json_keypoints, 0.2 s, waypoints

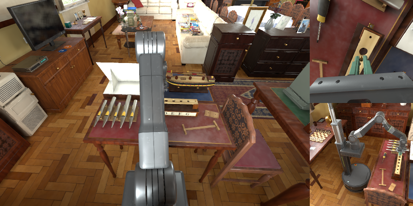R 677 -38 154, 0 -1 -100, 90 43 -1, 10. Base. Head 0 43. Camera -84 0 796, 73 0 -68, 0 -100 0
{"arm": {"points": [677.3, -36.5, 273.7, 663.3, -43.9, 153.8, 690.2, -31.2, 153.6]}, "base": [0.0, 0.0, 0.000], "head": [0.000, 0.751]}

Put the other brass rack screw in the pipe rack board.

{"arm": {"points": [681.6, -0.8, 269.5, 675.1, -9.0, 149.5, 687.4, 7.1, 149.5]}, "base": [0.1, 0.0, 0.000]}
